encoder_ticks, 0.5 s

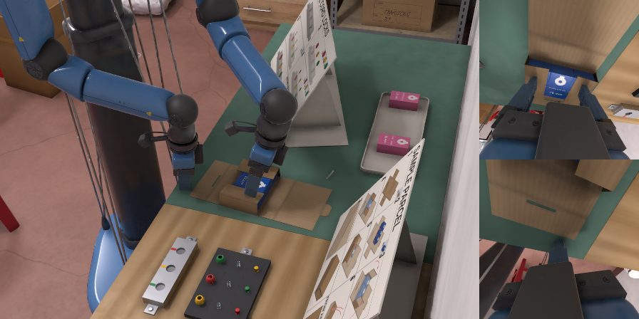R joints -43 -2 80 1 -83 -20, 304 -6 13, -7 -6 -100, 89 -46 -4, 0. L joints -8 7 74 10 -92 45, 422 129 48, -20 -15 -97, 61 -79 0, 84. Torso joints 838. Base. Camera 1336 -427 1012, -67 37 -65, 53 84 -6
1563,2027,2955,2054,1100,1816,0,1961,2132,2891,2166,1000,2555,84,838,0,0,2048

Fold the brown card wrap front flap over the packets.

1574,2043,2960,2059,1077,1859,0,1963,2133,2881,2167,1007,2549,84,837,0,0,2048
